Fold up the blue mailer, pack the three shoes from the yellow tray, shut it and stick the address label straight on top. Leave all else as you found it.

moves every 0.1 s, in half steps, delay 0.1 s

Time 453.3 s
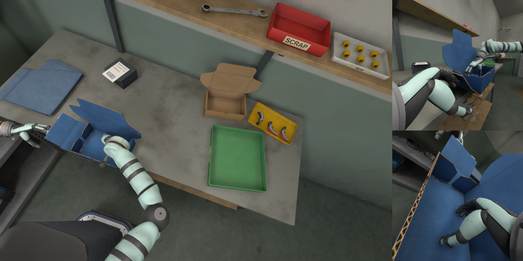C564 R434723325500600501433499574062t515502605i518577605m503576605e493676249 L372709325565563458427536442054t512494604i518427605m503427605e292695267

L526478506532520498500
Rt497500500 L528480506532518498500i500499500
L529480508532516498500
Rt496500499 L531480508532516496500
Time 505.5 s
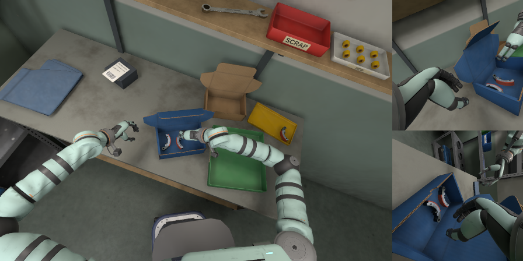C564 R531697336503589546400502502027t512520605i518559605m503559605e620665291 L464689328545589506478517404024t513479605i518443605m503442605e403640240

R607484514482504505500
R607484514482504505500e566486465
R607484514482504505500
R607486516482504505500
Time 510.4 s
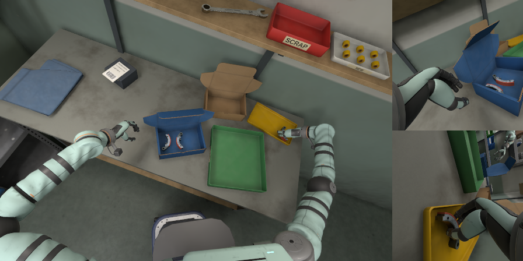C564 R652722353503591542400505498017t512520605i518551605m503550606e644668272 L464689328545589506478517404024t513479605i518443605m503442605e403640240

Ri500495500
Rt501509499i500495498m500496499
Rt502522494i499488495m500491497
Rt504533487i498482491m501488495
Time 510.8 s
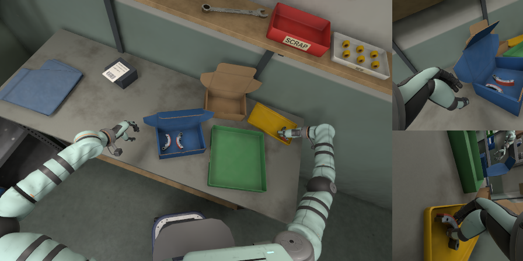C564 R652722352503591542400505498013t512523605i518548606m503548605e644668272 L464689328545589506478517404024t513479605i518443605m503442605e403640240

Rt504533485i498480489m501490495
Rt504533485i497478489m501488495
hold
Rt505533485i497479490
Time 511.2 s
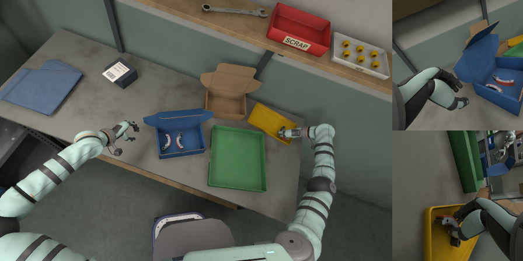C564 R652722352503590542400505498012t512524604i519547605m505548605e644668272 L464689328545589506478517404024t513479605i518443605m503442605e403640240

Rm499487494
hold
R498492496
R498472494e513482489
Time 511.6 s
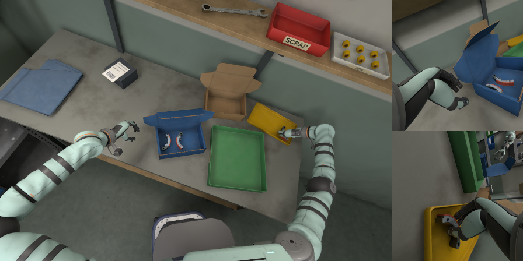C564 R652721352503591542400505498012t512523605i517548606m501547605e644668272 L464689328545589506478517404024t513479605i518443605m503442605e403640240

R495446490e527474478
R493418480
R490408475
R493436480
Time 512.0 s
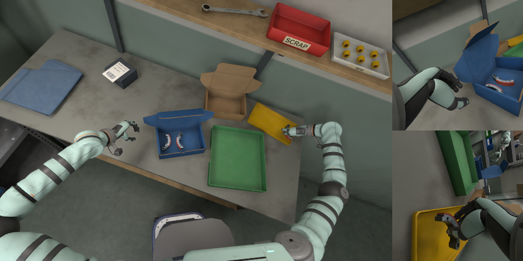C564 R651705349504590543400505498011t513523605i517548606m501547605e652661265 L465689328545589506478517404024t513479605i518443605m503442605e403640240

hold
R498494498
hold
R492492497
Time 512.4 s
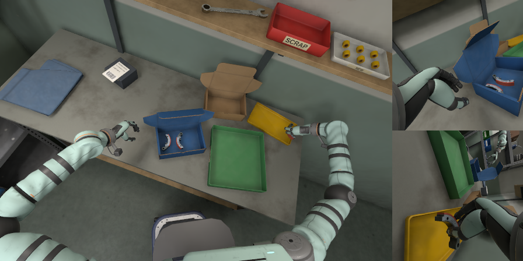C564 R650705349503591542400505498011t513523605i517548606m501547605e653660264 L465689328545589506478517404024t513479605i518443605m503442605e403640240

R457478493500500500500
R421464488496500502500
R403458487494500502500
R399462487494500502500
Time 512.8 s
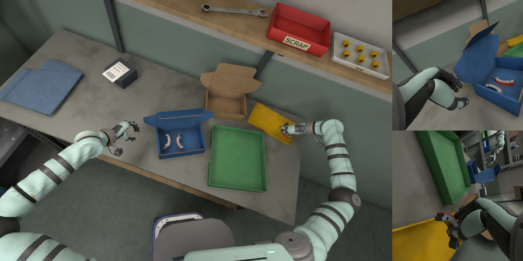C564 R637699347503592540400504498011t513523605i517548606m501547605e655658261 L465689328545589506478517404024t513479605i518443605m503442605e403640240

R397472489494500504500t502533485i499478489m503489494
R395482487494500504500e495494508
R395486487496500504500e491496515
R395488487496500504500e486502523
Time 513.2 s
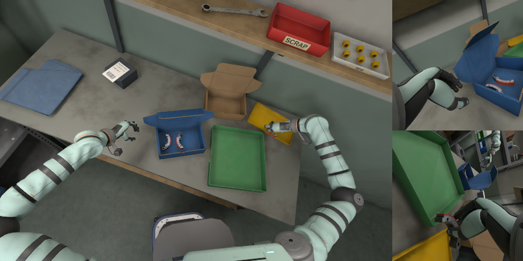C564 R611695345501593536400501499012t511523605i518548606m503548605e654656262 L464689328545589506478517404024t513479605i518443605m503442605e403640240

R393490488494500504500
R393490488494500504500
R395490487494500504500
R395490487494500504500
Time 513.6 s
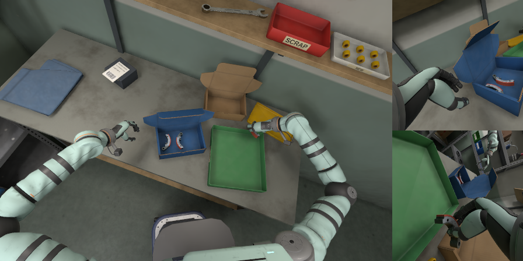C564 R588694343499595532400499499012t511524604i518547606m503548605e650657269 L464689328545589506478517404024t513479605i518443605m503442605e403640240

R395490487
R395490487496500502500
R397492485496500502500
R397496485498498502500
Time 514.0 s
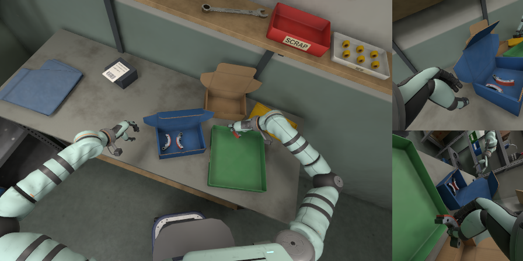C564 R568694341498596529400498499012t511524604i518547606m503548605e641660278 L464689328545589506478517404024t513479605i518443605m503442605e403640240

R397500485506496500500t505533485m502487493
R397504483512494497500
R397508483514494495500
R399510483514494493500
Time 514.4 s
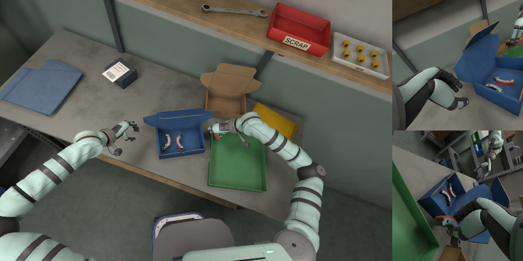C564 R545695339499594535400500495012t511523604i519547605m508549605e628663287 L464689328545589506478517404024t513479605i518443605m503442605e403640240

R401514485514494495500
R411524486514494495500
R437550492
R462576499t507533485i498481490
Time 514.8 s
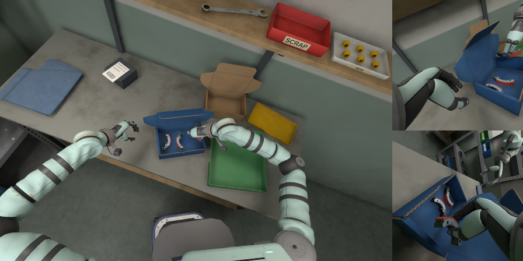C564 R526702337501591542400505492012t510523604i519547605m508549606e614667292 L464689328545589506478517404024t513479605i518443605m503442605e403640240

R480584501502500500500
R490574503
R498554500t508533484m496486492
R502536498t506526491i499485493m497488494
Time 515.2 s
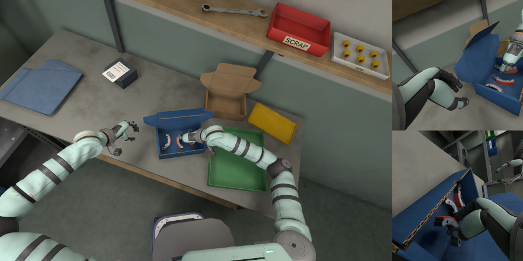C564 R522719338501590543400505492012t512523605i517547605m505548605e609677290 L464689328545589506478517404024t513479605i518443605m503442605e403640240

R504516498t501509498i500494498m500496499
R504502498t496499500i502499500m505502501
Rt495499500i502500500m503504501
Rt497499499i501501499m503503500
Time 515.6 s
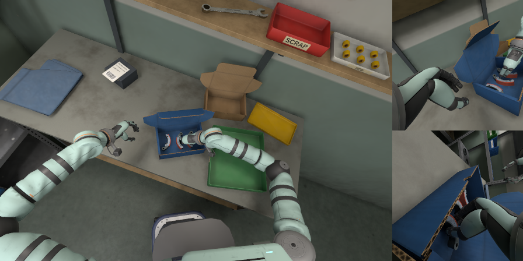C564 R522721338501590543400505492017t512520605i517549606m507550606e609678290 L464689328545589506478517404024t513479605i518443605m503442605e403640240

Rt498499499i500502499m502503499
Rt499497499i500507500m501506500
Rt500495499i500510500m499508500
Rt501498500
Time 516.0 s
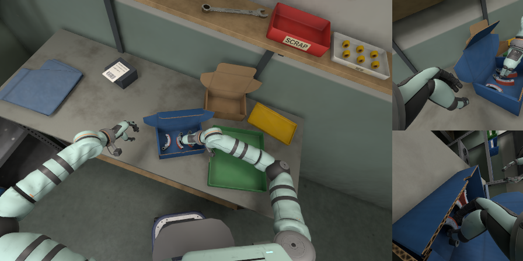C564 R522721338501590543400505492027t511517604i517556605m507557605e609678290 L464689328545589506478517404024t513479605i518443605m503442605e403640240

Rt502501500m497503500
Rm498501500
hold
Rt500501501m499501500
Rm498501500
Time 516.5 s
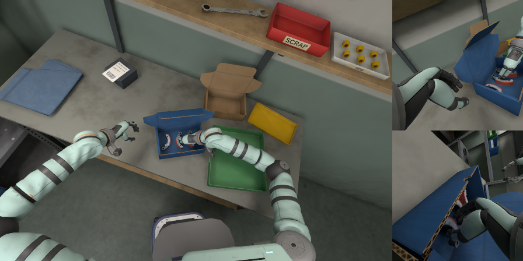C564 R522721338501590543400505492028t513519605i517559605m504559605e609678290 L464689328545589506478517404024t513479605i518443605m503442605e403640240

Rt500501500m499500500
Rm499500500
hold
hold
R504498500
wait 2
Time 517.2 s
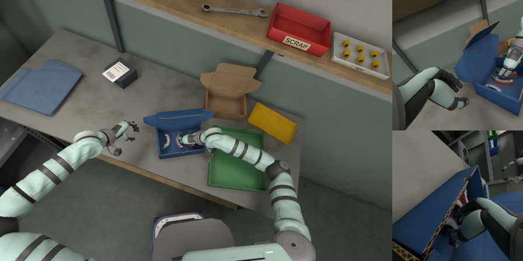C564 R522721338501590543400505492027t513519604i517559605m503559605e610678290 L464689328545589506478517404024t513479605i518443605m503442605e403640240

hold
R500472496
R490448495i501501500
R456452495500494500500t500504500i500498500m500498500
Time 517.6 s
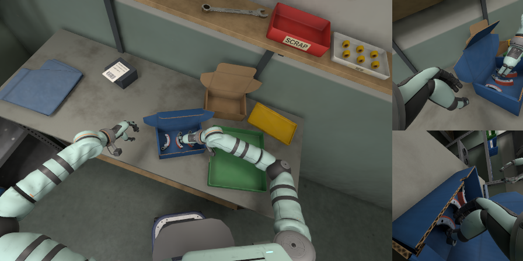C564 R520715337501590543401505491027t513519604i518559605m503559605e609675291 L464689328545589506478517404024t513479605i518443605m503442605e403640240

R421470494500488500500t500501500i500499500m500499500
R405488493500490500500t500503500i500498500m500499500
R409504492500494500500t500499500i500501500m500501500
R439516494i500501500
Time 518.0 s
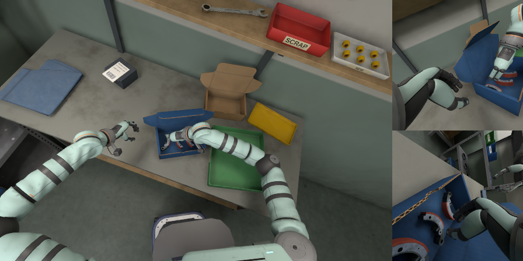C564 R501714337499591542401506485024t513521604i518558605m503558605e592673295 L464689328545589506478517404024t513479605i518443605m503442605e403640240

R474522496
R494530496
R500532496
R502520498
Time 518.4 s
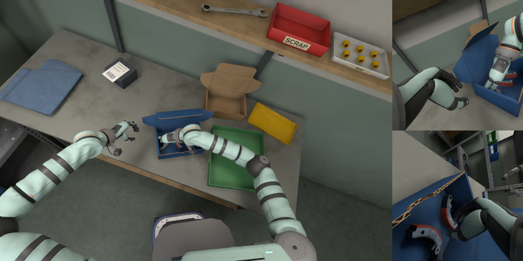C564 R499720337498591543401505485026t513520604i517559605m503558605e588677293 L464689328545589506478517404024t513479605i518443605m503442605e403640240

hold
hold
Rt500502500i500498500m500497500
Rt500505500i500496500m500495500
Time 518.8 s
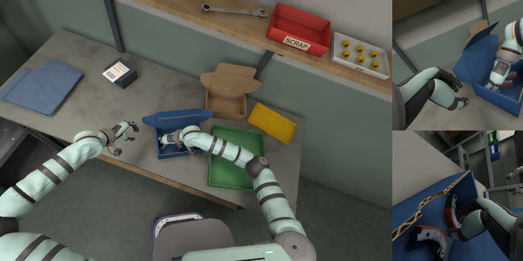C564 R499721336498590543401505485024t513521604i517558605m503557605e588677293 L464689328545589506478517404024t513479605i518443605m503442605e403640240

Rm500495500
Rt500504500i500496500m500494500
Rt500504500i500496500m500494500
Rt500504500i500496500m500494499
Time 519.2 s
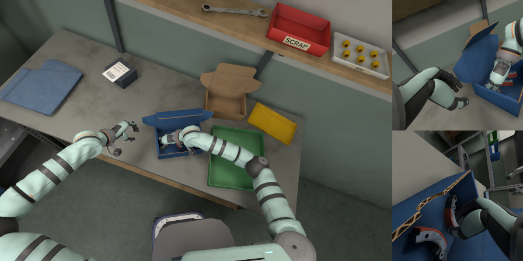C564 R499721336498590543401505485014t513526605i517553605m503551606e588677293 L464689328545589506478517404024t513479605i518443605m503442605e403640240

Rt500499500i500496500m500500499
Rt500501500i500499500m500498499
Rt500509498i500496499m500496499
Rt501517495i500492497m501493498
R502496498500498502500t502521492i500488496m501492497
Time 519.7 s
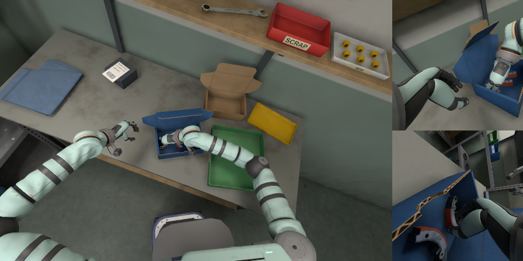C564 R499721337498590543401505485011t513527605i518551605m504550606e588677293 L464689328545589506478517404024t513479605i518443605m503442605e403640240

R504496500500488502500i499488495
R508496501500476500500t502520492i499488495m500491496
R510494503500470500500
R508494503500472500500t501515495i500490497m500493497
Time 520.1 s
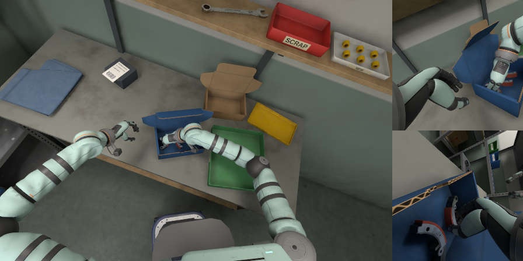C564 R500721337490590542406505468010t514528604i517552605m503549605e589677293 L464689328545589506478517404024t513479605i518443605m503442605e403640240

R506494502500484500500t500505498i500497499m500498499
Rt500499500i500501500m501501500
Rt500499500i500501500m501502500
Rt500499500i500502500m500502500
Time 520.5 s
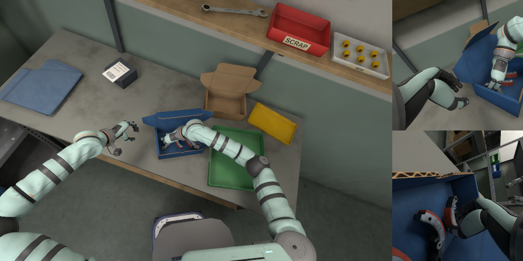C564 R500721338489591541407505463014t514526605i518553605m504551606e588676293 L464689328545589506478517404024t513479605i518443605m503442605e403640240

Rt500498500i500502500m500502500
Rt500496500i500503500m500504500
Rt500497500m500504500
Rt499498500i500501500m500504500
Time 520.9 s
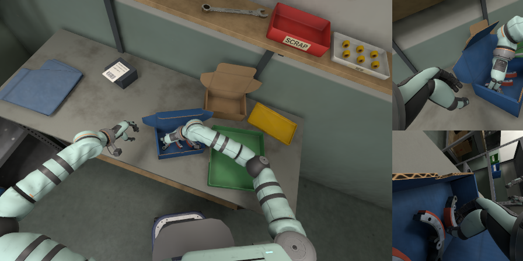C564 R500721338489591541407505463020t514523605i518556605m504555606e588676293 L464689328545589506478517404024t513479605i518443605m503442605e403640240

hold
hold
hold
R510460495498504500500 L499490508495492490500t500502500i500498500m500498500
R519422491496510502500 L495486518493484480500
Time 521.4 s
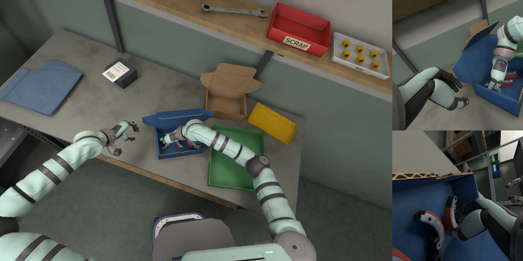C564 R500718337489591541407505465022t513522605i518556605m504557606e589675294 L464688329547588506481516403024t513479605i518442605m503442605e403640240

R529420488494522502500 L494484523492480478500
R539434485490530503500 L496482522490480479500
R545442485488534503500 L496482522490480479500
R549448487486534505500 L494484523492480476500
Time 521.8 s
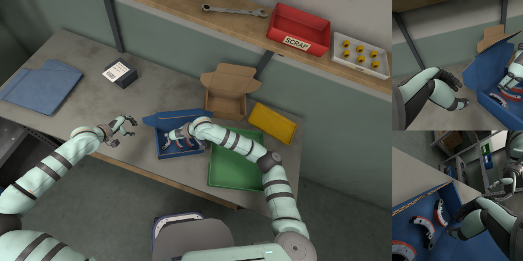C564 R509701334496593536401501488022t513522605i518556605m504557606e600667296 L462685335562578508500510401027t512481605i518441605m503440605e404641242

R556462494482532505500 L494484523492480476500
R566476501478532506500 L494484523490480479500
R572484503478532506500 L496484522490482479500
R572486503478530506500 L495486520493482480500
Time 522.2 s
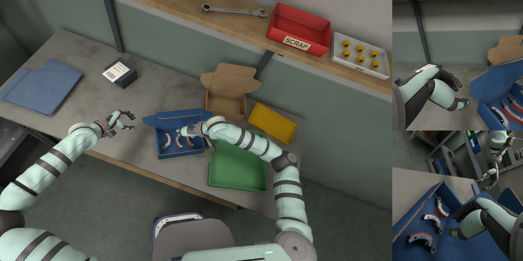C564 R522697334499597524400496509022t513522605i518556605m504557606e612663294 L461682340572568512513503401027t512481605i518441605m503440605e405642244

R573484505478530506500 L499490512495488488500
R573486505478530504500
R569486505478528506500
R563486508478528508500
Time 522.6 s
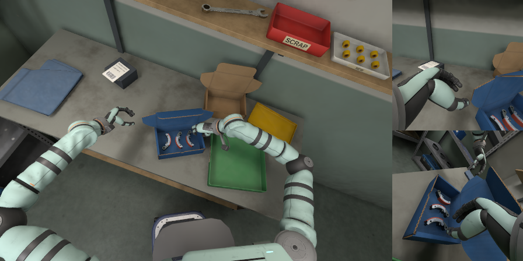C564 R537695335498600508405495532022t513522605i518556605m504557606e624660290 L461681342575565514519500402027t512481605i518441605m503440605e405642244

R553486512479528512500
R545486515479528514500
R541486517479528514500
R541488517479528514500
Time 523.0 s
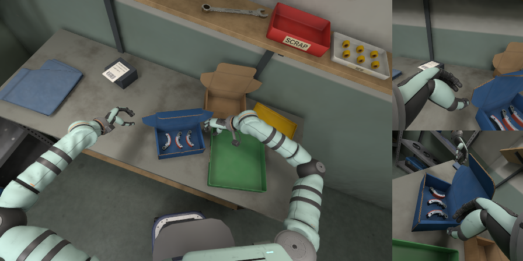C564 R547692338488599493415494552022t513522605i518556605m504557606e631658286 L461681342575565514519500402027t512481605i518441605m503440605e405642245

R541488515481528515500
R541488515481528515500
R541488515479528516500
R539486517479526516500t500498500i500502500m500502500
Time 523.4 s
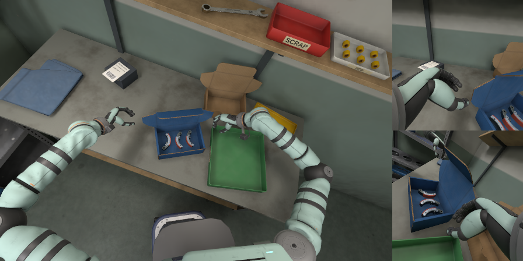C564 R557689342472594481431494572022t513522605i518556605m504557606e637657282 L461681342575565514519500402027t512481605i518441605m503440605e405642244

R531486520483526515500t500497500i500503500
R520488523485528517500
R508486528485528521500
R500484530488526523500
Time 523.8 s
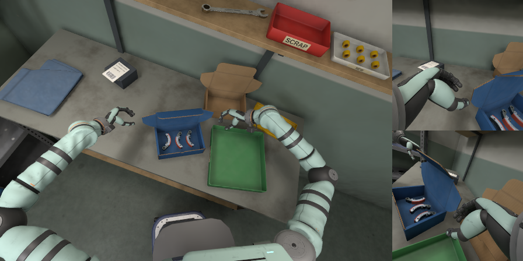C564 R560687346457587477446495584027t513520604i518559605m504559606e639657281 L461681342575565514519500402027t512481605i518441605m503440605e405642245

R498484530488526523500
R498484530488526523500
R498484530488528523500
R498484528488528523500 L500496496
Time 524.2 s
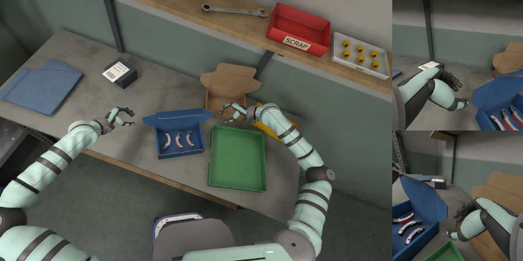C564 R559684354438576480465496594027t513520604i518559605m504559606e638659281 L461681342575565514519500402027t512481605i518441605m503440605e405642245

R498484528488526523500
R498484528489524521500
R499490516495516512500
hold
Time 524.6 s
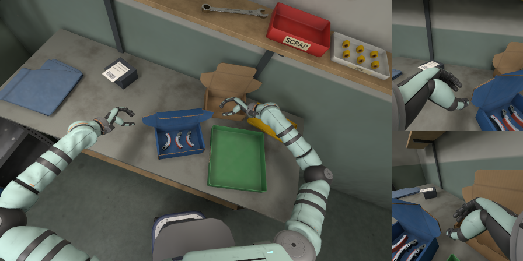C564 R558681360425564486481500598027t513520605i518559605m504559606e637660282 L461681341575565514519500402027t512481605i518441605m503440605e405642244

R500496498
R500496498500500500500
hold
hold
Le500522502
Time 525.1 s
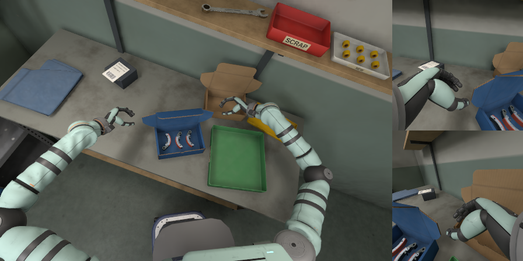C564 R558681360425564486481500598027t513520605i518559605m504559606e637660282 L461681341575565514518500402027t512481605i518441605m503440605e405642244

L502496498e500540502
Le500550498
Le502554498
Le506560502
